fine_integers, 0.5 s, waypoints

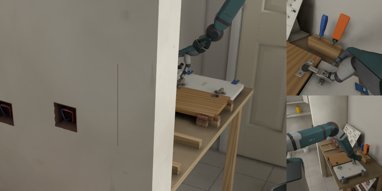R 327 -625 74, 34 -4 -94, -6 -100 2, 15, tips 15 26 124, 16 68 126, 6 43 74. Base. Camera 2072 151 825, -80 -43 -41, -48 87 2
32693,-62460,7449,30605,-783,5386,1483,1525,2594,12422,1560,6824,12571,621,4329,7420,0,0,0

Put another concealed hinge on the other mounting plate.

33476,-60163,9968,30817,-117,5077,1499,1476,2617,12452,1553,6801,12565,663,4352,7383,-11,0,-4
